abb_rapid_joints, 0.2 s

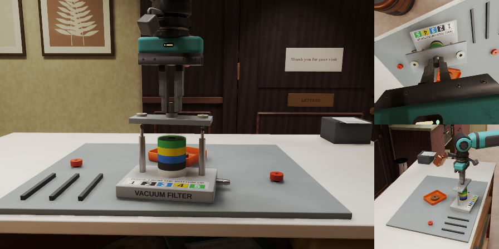R joints 3 7 84 0 89 34, 728 -30 170, 0 0 -100, 60 80 0, 13. Base. Camera 219 211 231, 87 -47 -17, -47 -88 0
MoveAbsJ [2.6,6.8,84.0,0.1,89.1,34.2], vmax, fine, tool0;
g_MoveTo 12.8;
Set_base [0.0,0.0,0.0];

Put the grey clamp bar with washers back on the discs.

MoveAbsJ [2.5,6.8,84.7,0.1,88.4,34.2], vmax, fine, tool0;
g_MoveTo 0.2;
Set_base [0.1,0.0,0.0];
